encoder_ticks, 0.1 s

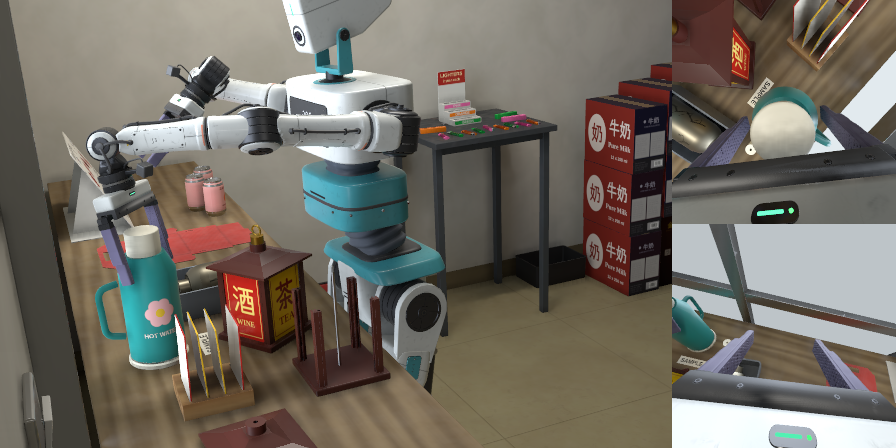R joints 104 57 -77 135 -113 92 -104, 482 -204 345, 73 0 -68, 0 -100 0, 107. L joints 101 0 -114 28 111 -100 155, 599 158 201, -14 16 -98, 76 65 0, 128. Torso joints 400. Base. Camera 946 1778 783, -41 -86 -31, -89 45 -7
3227,2691,1175,3579,759,3094,862,107,3192,2054,748,2366,3312,911,3815,128,400,0,0,2048

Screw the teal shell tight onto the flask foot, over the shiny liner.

3227,2691,1175,3580,759,3094,862,107,3192,2055,750,2367,3312,911,3819,88,400,0,0,2048
